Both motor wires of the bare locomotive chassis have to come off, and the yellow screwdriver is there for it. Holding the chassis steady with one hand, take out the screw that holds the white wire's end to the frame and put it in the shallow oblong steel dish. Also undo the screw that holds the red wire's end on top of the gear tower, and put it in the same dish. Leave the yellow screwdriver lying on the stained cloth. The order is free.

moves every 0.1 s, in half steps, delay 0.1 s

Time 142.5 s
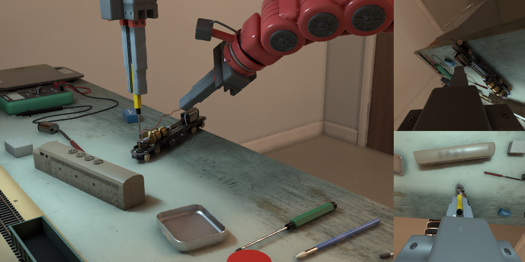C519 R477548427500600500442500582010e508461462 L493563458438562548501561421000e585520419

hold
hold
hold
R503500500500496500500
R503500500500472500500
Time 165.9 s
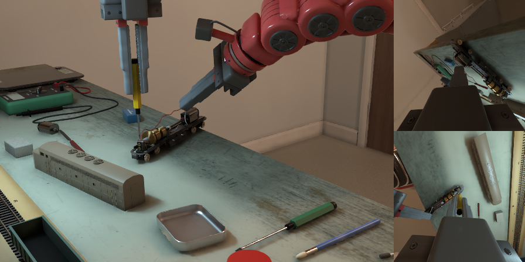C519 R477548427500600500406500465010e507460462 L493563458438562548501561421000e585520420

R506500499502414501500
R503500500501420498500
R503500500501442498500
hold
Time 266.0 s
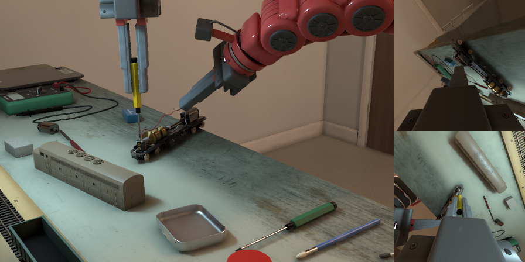C519 R477548427500600500400500505010e507459461 L493563458438562548501561421000e585520419

hold
hold
hold
hold
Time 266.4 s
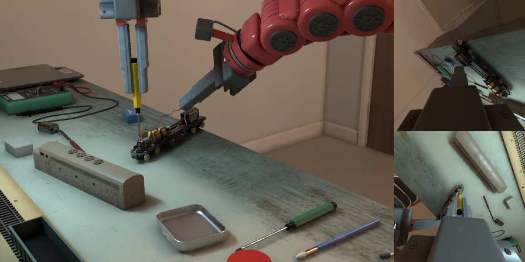C519 R477548427500600500400500505010e507459461 L493563458438562548501561421000e585520419

hold
R502500501500486500500
R502500501500468500500
R502500501500448500500
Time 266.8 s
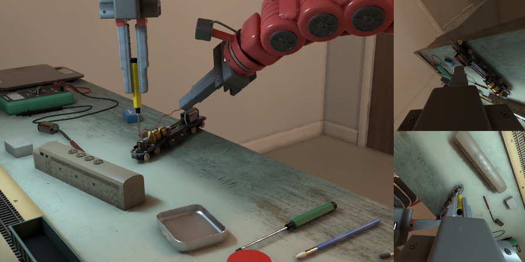C519 R477548427500600500400500503010e507459461 L493563458438562548501561421000e585520419

R502500501500434500500
R502500501500424500500
R502500501500420500500
R504500501500418503500
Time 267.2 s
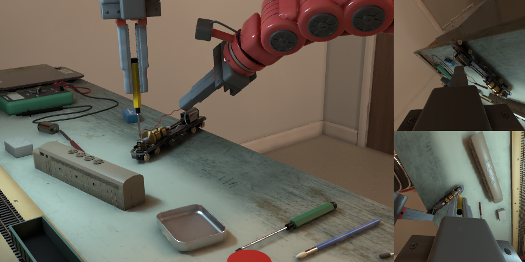C519 R477548427501600500406501466010e507459461 L493563458438562548501561421000e585520419

R503500502499418502500
R502500501500418500500
R500500500500424500500
R501500498500444500500
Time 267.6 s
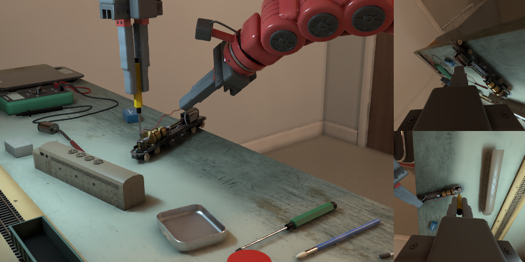C519 R477548427500600500427500432010e507459461 L493563458438562548500561421000e585520420

hold
hold
R503500500499496502500
hold
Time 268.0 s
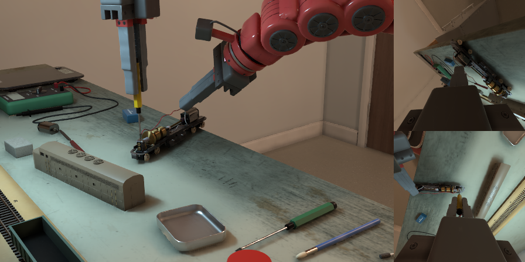C519 R477548427501600500445501416010e507459461 L493563458438562548501561421000e585520419

hold
hold
R501494498
R501490498
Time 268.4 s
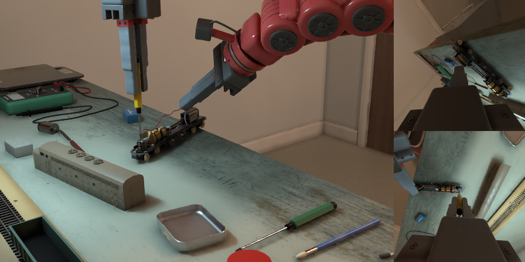C519 R477548427500600500446500416010e507459461 L493563458438562548501561421000e585520419

R501488498
hold
hold
hold
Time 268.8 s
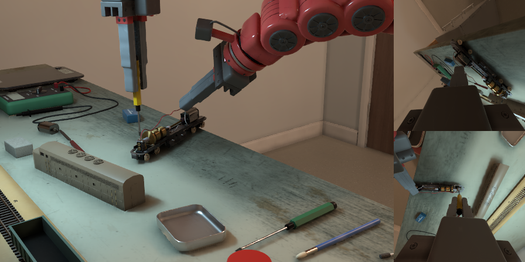C519 R477547427500600500445500416010e507458461 L493563458438562548501561421000e585520419

hold
R499474507
R495452516 L504500498
R485444542498506493500 L508478496
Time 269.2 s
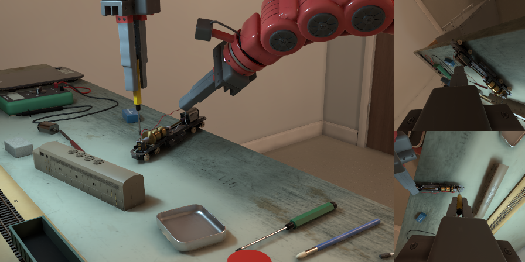C519 R477546427500600500446500416010e507458462 L493563458438562548501561421000e585520419

R481450569494514488500 L513454493500498497511
R476464593492520481500 L514434488502494497500
R474476607490524477500 L512430484507488495500
R476486608490526477500 L509450479513480490500
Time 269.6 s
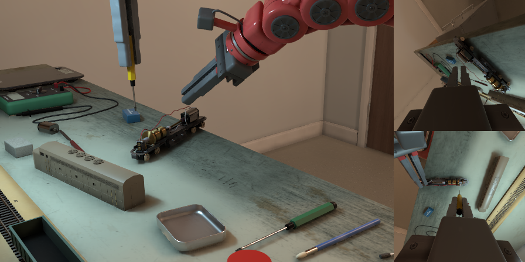C519 R474539436505600497441501419010e505454471 L494557457438563547502561421011e586518418

R478492602490524477500 L503470474518470486500
R483494586491520483500 L499486472522464484500
R487494566494516485500e472508555 L498492470522462484500
R494496543497510490500e481500534 L498494470522462484500e504506511
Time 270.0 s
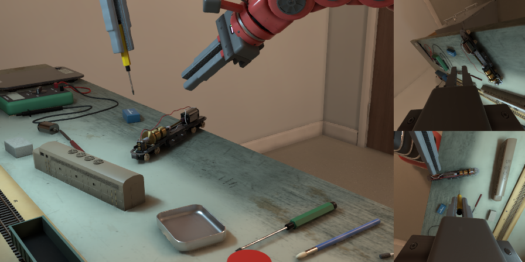C519 R469537453516598490431504428010e499457486 L495551454436563543517567428011e587517417

L499494472524462483500e503502512
L498494470524460483500
R503498500 L499498472522460482500
L498496470521460483500
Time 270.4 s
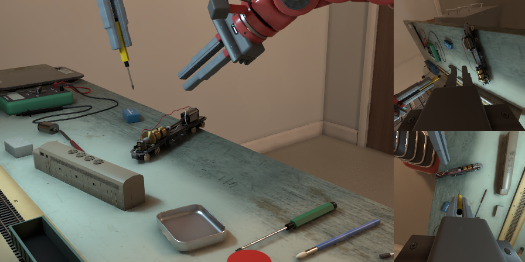C519 R468537458520597488428507431010e496457490 L494550449433564538538573443011e588518418

R502496501 L498494473521462483500
L498494473522462484500
L499494472524460483500
L499496472524460483500
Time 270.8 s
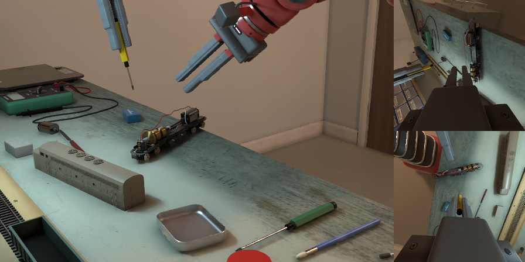C519 R468537458520597488428507431010e496457490 L493550444432567531556574463011e588517420

L499496472524460483500
L499496472521462483500
L499494472521462483500
L499494472521462483500
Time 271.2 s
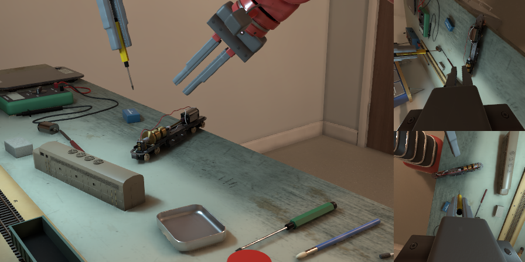C519 R468537458520597488428507431010e496457490 L493550440433570525569571487011e587517423

L501494473524460483500
L501496473524460483500
L502494471524460483500
L499494472522462482500
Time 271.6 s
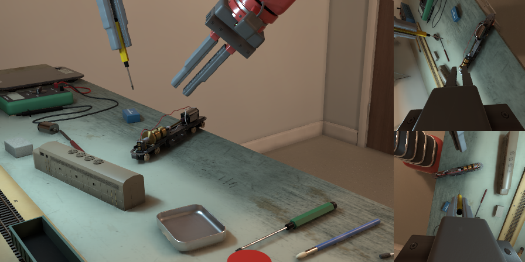C519 R468537458520597488428507431010e496457490 L492549435435573519576564512011e585515425

L501494473522462482500
L501496473521462483500
L501496473521460483500
L500496474521460483500
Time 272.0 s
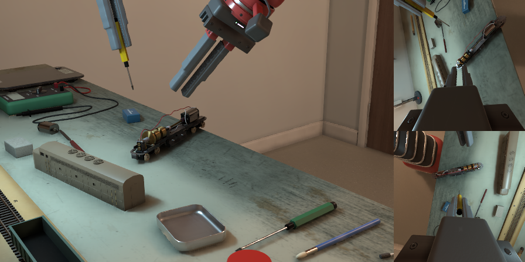C519 R468537458520597488428507431010e496457490 L492549431439578515577553536011e581512426

L500498474522460482500
L496504479524462483500
L490508484524462483500
L480514490522462482500
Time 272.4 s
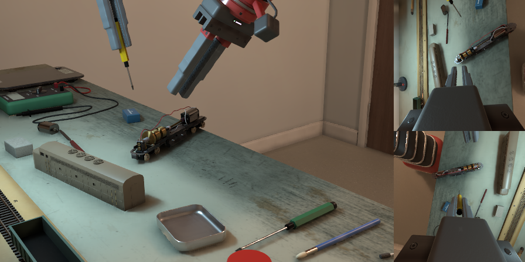C519 R468537458520597488428507431010e496457490 L491549427444582512570540558011e577509426

L475518496522462482500
L470522502521462483500
L469526504521460483500
L468526505522460484500
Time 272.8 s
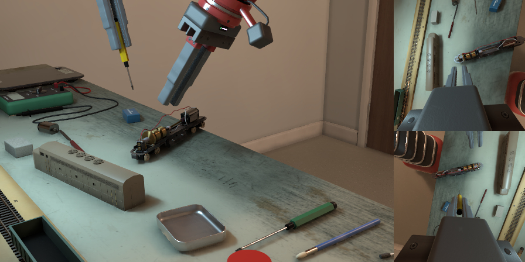C519 R468537458520597488428506431010e496456490 L487553426450586511559525577011e570505427

L471528505524462483500
L470524502521464486500
L475520503518468486500
L480518502514474488500
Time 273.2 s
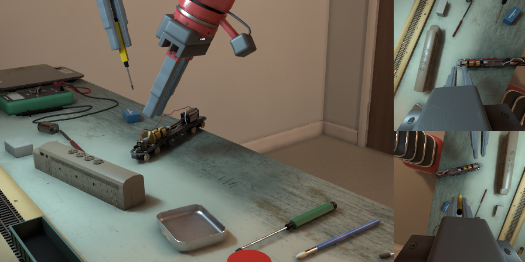C519 R468537458520597488428506431010e496456490 L481557426456589511542510590011e561501425

L485512503512480491500
L492506501
L497502500504494498500
hold
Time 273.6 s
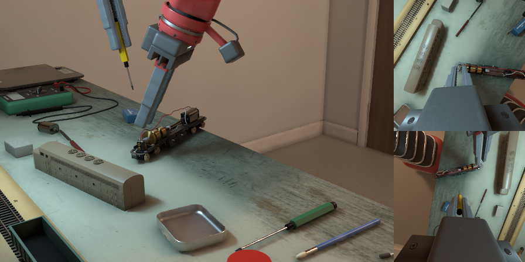C519 R468537458520597488428507431010e496456490 L478560427459591512531501595011e556497423

hold
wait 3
R506496499
hold
hold
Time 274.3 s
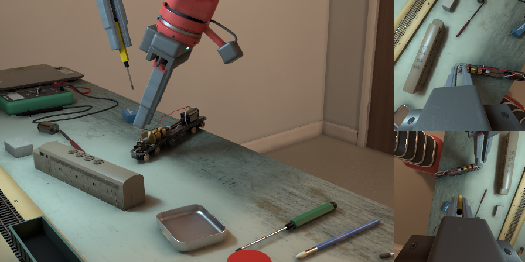C519 R468537458520597488428507431010e496456490 L478561427459591513530500595011e556496423

hold
L499508502
L493518502
L493524502
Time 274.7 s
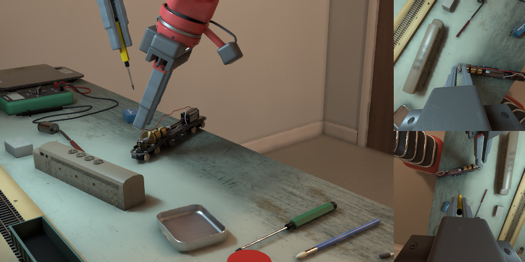C519 R468537458520597488428507431010e496456490 L477561427459591513530500595011e556496423

L493522502
L496514502
L496508502
hold
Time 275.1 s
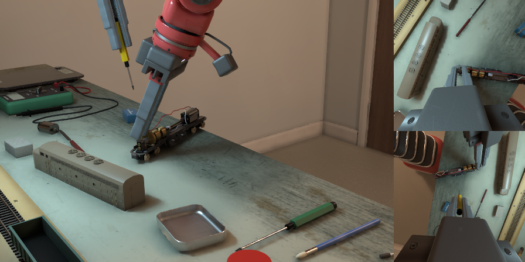C519 R468537458520597488428507431010e496456490 L476565428460591513530500595011e554496422

L500500500
L503498500
hold
hold
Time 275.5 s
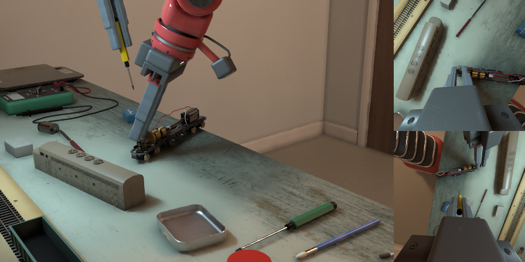C519 R468537458520597488428507431010e496456490 L476566428459591513530500595011e553495422

hold
hold
L503498500500500500489
hold
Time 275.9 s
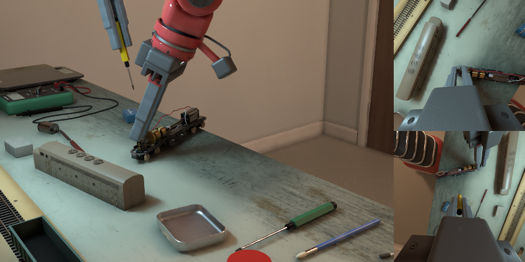C519 R468537458520597488428507431010e496456490 L476566428459591513530500595011e553495422

hold
L503496500
hold
hold
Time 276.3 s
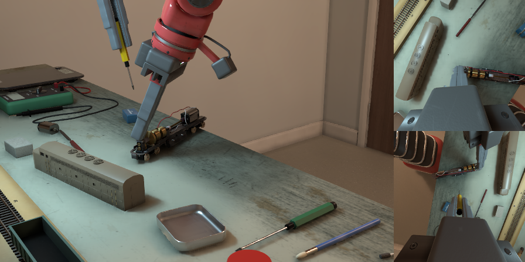C519 R468537458520597488428507431010e496456490 L476566428460591513530500595000e553495422

hold
hold
hold
hold
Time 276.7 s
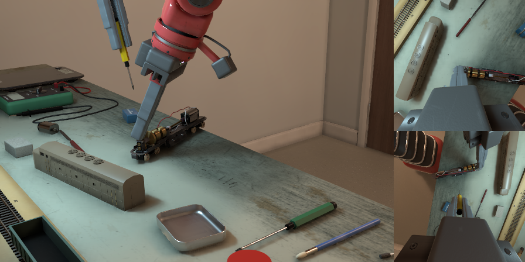C519 R468537458520597488428507431010e496456490 L476566428460591513530500595000e553495422

hold
L503494500
L503490500
L502486501
L502484501
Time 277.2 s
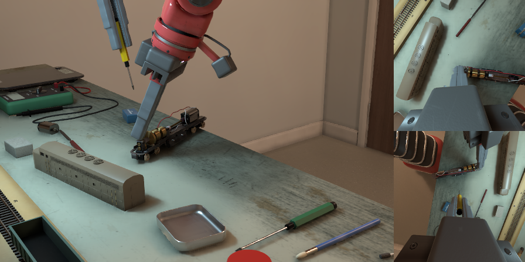C519 R468537458520597488428507431010e496456490 L476565428460591513530500595000e553495422

L502482501
L503482500
L503486500
hold
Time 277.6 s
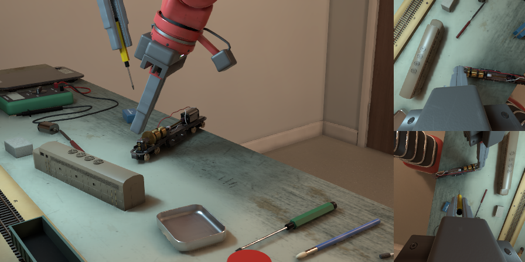C519 R468537458520597488428507431010e496456490 L476563428459591512530500595000e554495422

hold
hold
L513476490500498500500
L524460476500496500500
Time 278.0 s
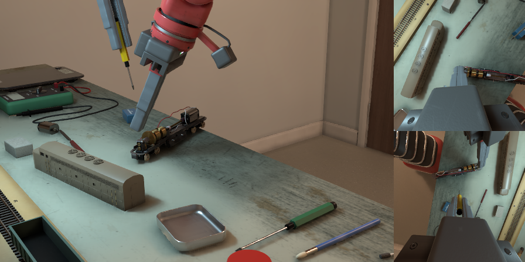C519 R468537458520597488428507431010e496456490 L476562428460591513530500595000e554495422

L536458444500488503500
L543474417499478504500
L546492389501470506500
L546502376501466506500
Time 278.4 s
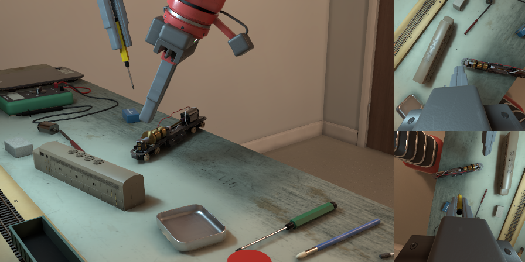C519 R468537458520597488428507431010e496456490 L481556419457590509522501597000e559498421

L550510369501462506500
L548508367499462507500
L550512369499460507500
L548510370499462507500
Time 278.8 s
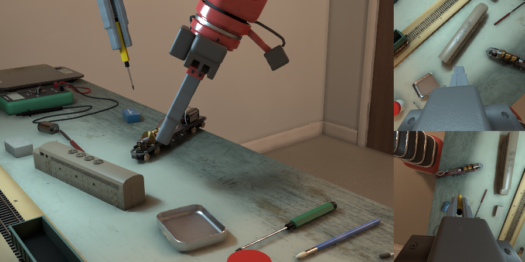C519 R468537458520597488428507431010e496456490 L488558398453588501502500600000e567504414

L543518381501468506500
L536528396501476506500
L527536417500486503500
L518536438
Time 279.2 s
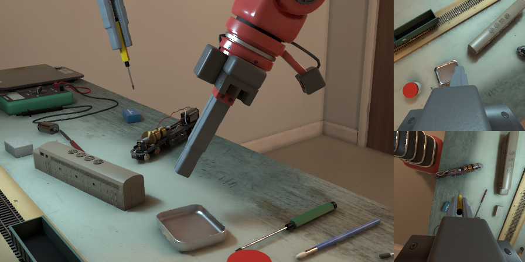C519 R468537458520597488428506431010e496456490 L494562379451587493485500599000e573507406

L511524460
hold
hold
hold
